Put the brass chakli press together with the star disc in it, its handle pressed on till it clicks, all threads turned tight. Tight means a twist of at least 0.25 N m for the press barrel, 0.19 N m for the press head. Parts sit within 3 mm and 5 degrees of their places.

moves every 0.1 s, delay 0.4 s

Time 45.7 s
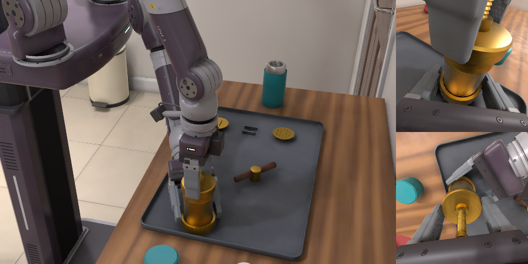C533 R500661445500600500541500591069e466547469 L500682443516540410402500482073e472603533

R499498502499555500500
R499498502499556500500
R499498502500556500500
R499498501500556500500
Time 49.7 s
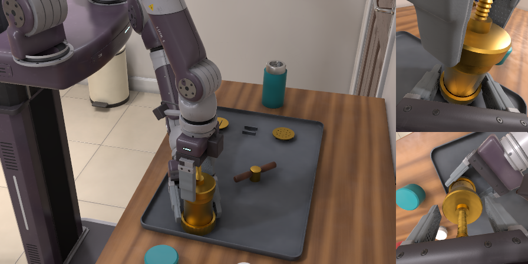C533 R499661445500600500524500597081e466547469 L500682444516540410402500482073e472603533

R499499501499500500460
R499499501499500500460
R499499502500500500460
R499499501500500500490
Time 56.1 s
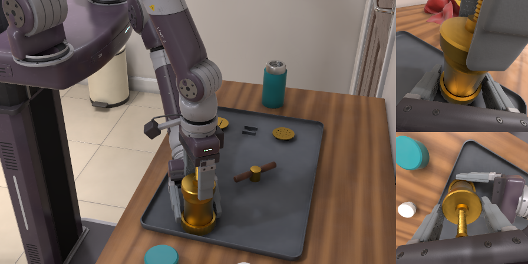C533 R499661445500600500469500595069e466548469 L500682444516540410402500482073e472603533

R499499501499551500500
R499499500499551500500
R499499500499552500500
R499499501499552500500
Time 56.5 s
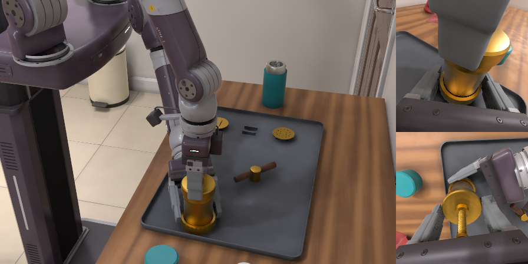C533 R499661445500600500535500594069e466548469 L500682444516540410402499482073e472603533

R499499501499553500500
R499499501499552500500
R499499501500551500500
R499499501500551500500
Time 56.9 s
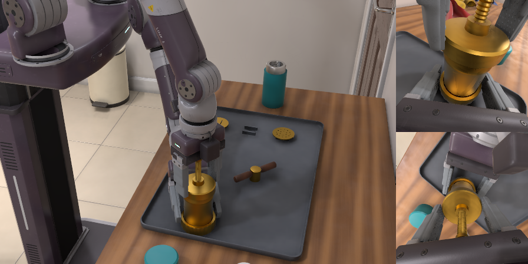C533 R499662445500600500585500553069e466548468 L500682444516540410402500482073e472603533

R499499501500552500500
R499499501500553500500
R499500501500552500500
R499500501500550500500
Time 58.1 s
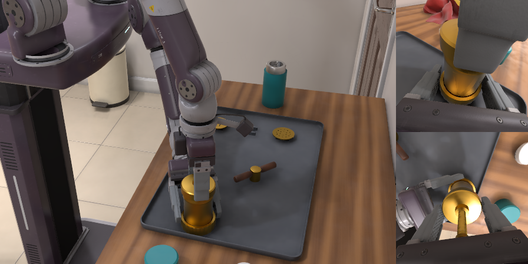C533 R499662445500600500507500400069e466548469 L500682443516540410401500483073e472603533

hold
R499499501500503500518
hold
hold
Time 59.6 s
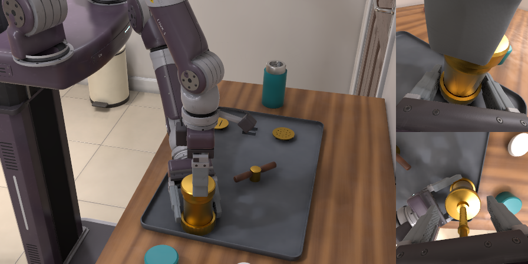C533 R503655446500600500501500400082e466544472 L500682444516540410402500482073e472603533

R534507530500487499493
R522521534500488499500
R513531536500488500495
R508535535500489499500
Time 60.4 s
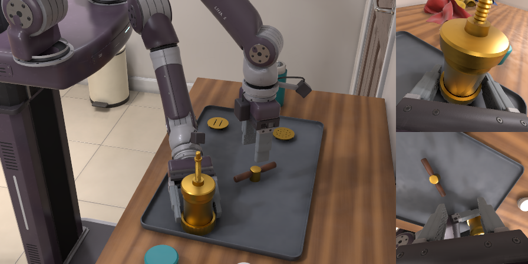C533 R530657466499600499534500406057e481556484 L500682444516540410402500482073e471603533

R502518517500495499500
R499508509
hold
hold
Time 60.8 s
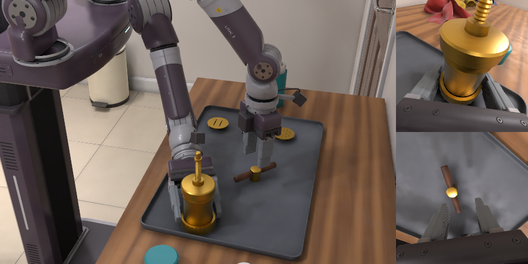C533 R533671479500600500546500411048e486565490 L500682444516540410402500482073e471603533

R500499500500499500500
hold
R499499501500500500500
R499504502
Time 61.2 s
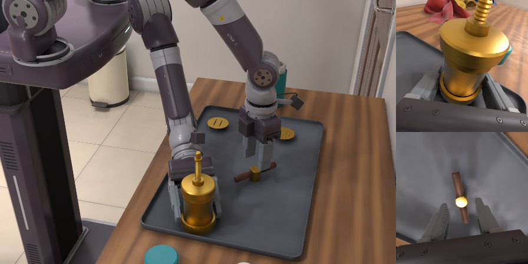C533 R534675482500600500549499413048e487566492 L500682444516540410402500482073e471603533

R499514502
R499523502
R499525502
R499518501
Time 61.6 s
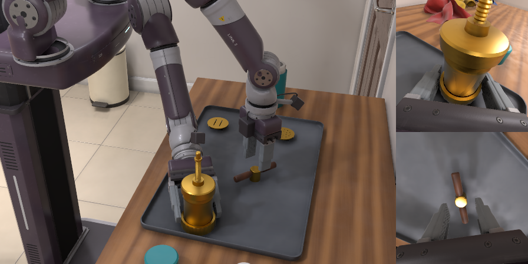C533 R534675482500600500549500413048e487567491 L500682444516540410402500482073e471603533

R499509501
hold
hold
R499498501500500500460
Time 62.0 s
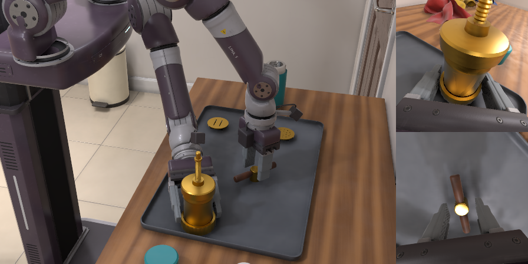C533 R534684482499600500549500413048e489575491 L500682444516540410402500482073e471603533

R499498501500500500460
R499499501500500500460
R499499501500500500474
R500499501
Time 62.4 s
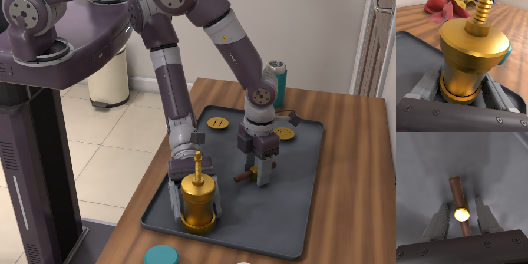C533 R534686482500600500549500413048e489575491 L500682444516540410402500482073e471603533

hold
R499492501
R499480501
R499465500
R498453499
R494447495
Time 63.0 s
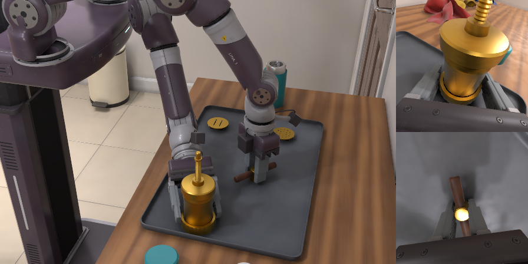C533 R534685482500600500549500413025e489575491 L500682444516540410402500482073e471603533

R488447489
R481451482
R475456476500499501500
R472459473
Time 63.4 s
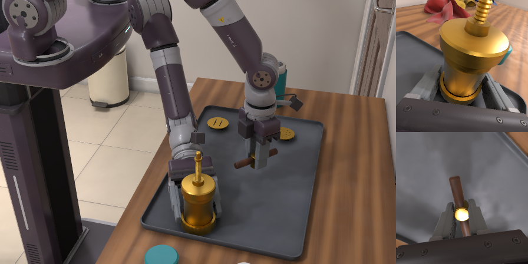C533 R533670482501600500549499413025e484560491 L500682444516540410402500482073e472603533

R471461472
R470462471
R469464470
R467469468
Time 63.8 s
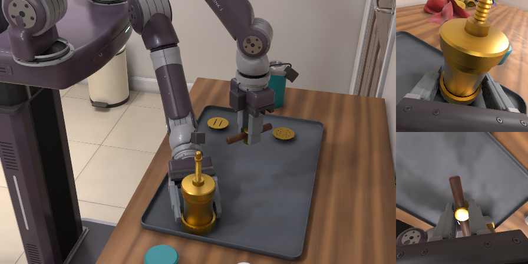C533 R526653475501600500550499413025e477547488 L500682444516540410402500482073e472603533

R464475465
R466484467500499501500
R471491472
R480496482
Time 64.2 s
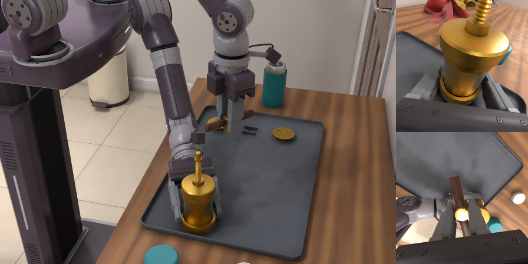C533 R512635461501600500550500414025e462533482 L500682443516540410402500482073e472603533

hold
R497499499
hold
hold
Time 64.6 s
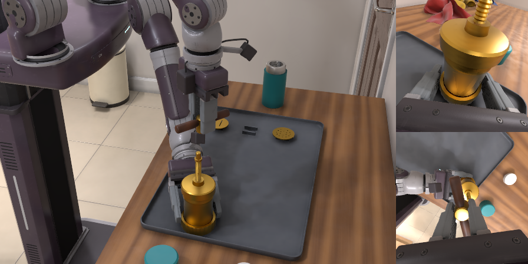C533 R500630449501600501551500414025e455529479 L500682443516540410402500482073e472603533

hold
R501504499
R502509497
R502512495
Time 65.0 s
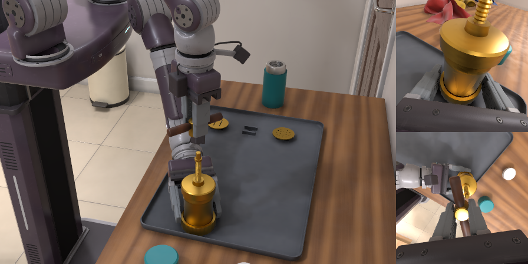C533 R498630447500600500551500414025e454529478 L500682443516540410402500482073e472603533

R502512496
R501512498
R500512501
R499511502
R499509502
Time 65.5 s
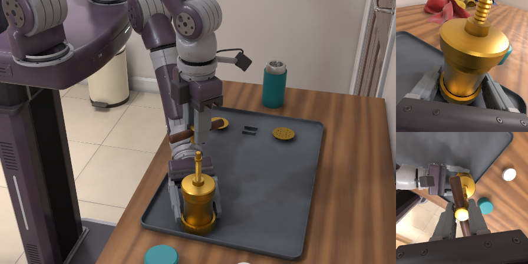C533 R499634445500600500551500414025e456531476 L500682443516540410402500482073e472603533

R499504501
hold
hold
R499502501
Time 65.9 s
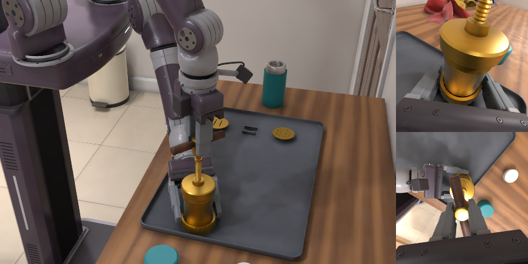C533 R499640445500600500551500414025e459535474 L500682444516540410402500482073e472603533

R499506501
R499508501
R499507501
R499509501
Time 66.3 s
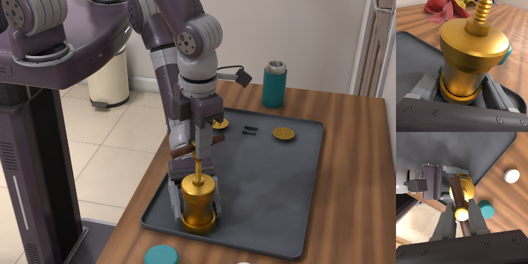C533 R499641445500600500551500414025e459535474 L500682444516540410402500482073e472603533

R499512501500500500500
R499513501
R499511501
hold
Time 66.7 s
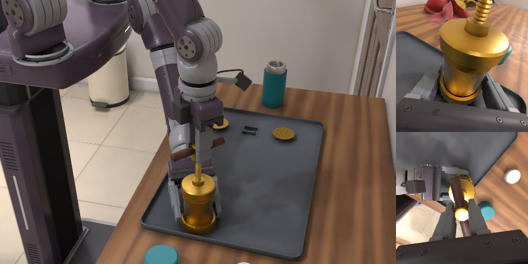C533 R499642445500600500551500414025e460536473 L500682444516540410402500482073e472604533

hold
R499502501
R499496501
R499495501
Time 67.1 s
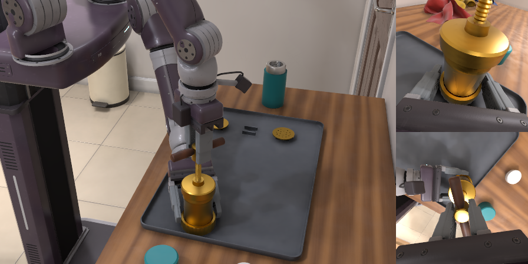C533 R499644445500600500551500414025e460537473 L500682444516540410402500482073e472604533

R499494501
hold
hold
R499497502500500500525 L499499502500500500521
R499496502 L499498504
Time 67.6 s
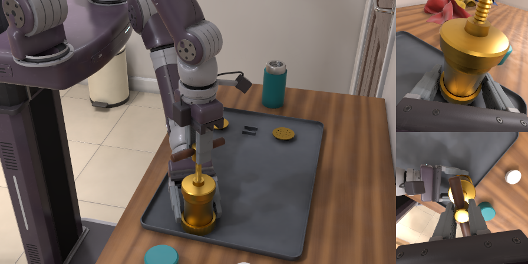C533 R499644445500600500551500414025e460536473 L500682443516540410402500482073e472603533

R498486502 L497494512
R496475503500500501511 L496489522501500500500
R486469510 L494481533503500501500
R474468519500500500509 L493474538506500501500
R469475522 L493473533507500501500
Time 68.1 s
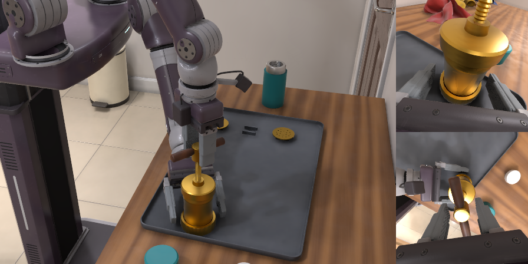C533 R499642445501600500551500414050e459535474 L499681444516540410402500482094e472601533

R472485519 L494478524507501501500
R484494511 L497488512
L500495504502500501500
hold
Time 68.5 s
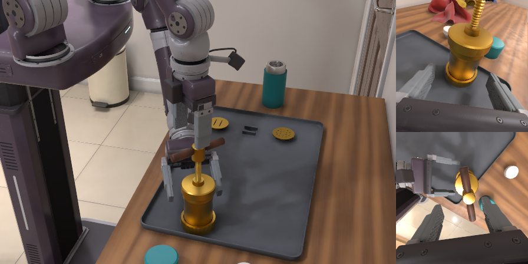C533 R493630449501600500551499414070e448525481 L497673458516545412402500482094e472584538

hold
R498499502
hold
L498498502
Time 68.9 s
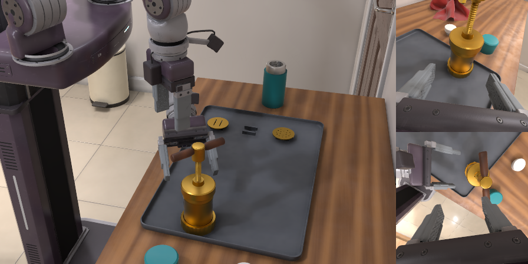C533 R487628453501600500551499414070e445523483 L496669462515550415402500482094e472579539

hold
hold
hold
L499499502
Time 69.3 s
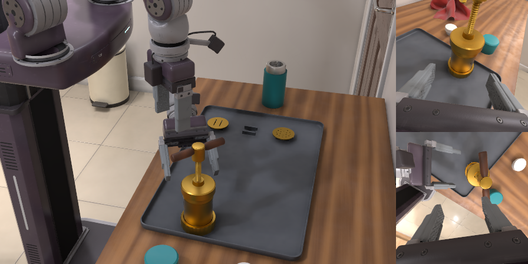C533 R487628453500600500551500414070e445523483 L496669462515550415402500482094e472578539

hold
hold
hold
hold
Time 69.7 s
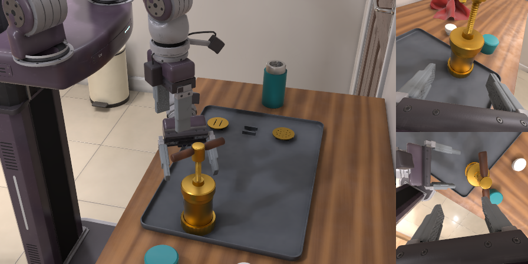C533 R487628453500600500551500414070e445523483 L496669463515550415402500482094e472578539

hold
hold
hold
hold
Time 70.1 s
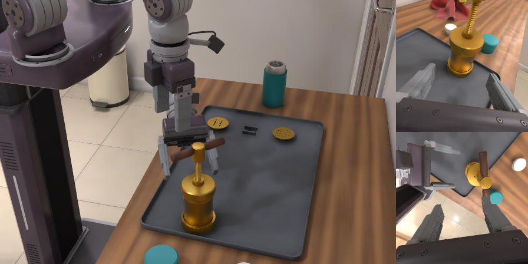C533 R487628453500600500551500414070e445523483 L496669463515550415402500482094e472578539

hold
hold
hold
hold
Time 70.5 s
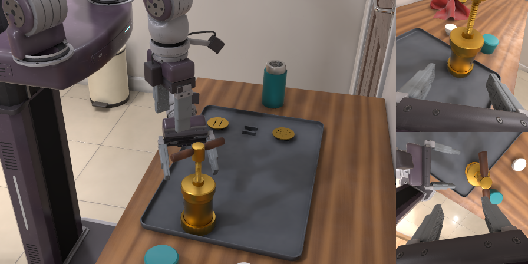C533 R487628453500600500551500414070e445523483 L496669463515550415402500482094e472578539

done
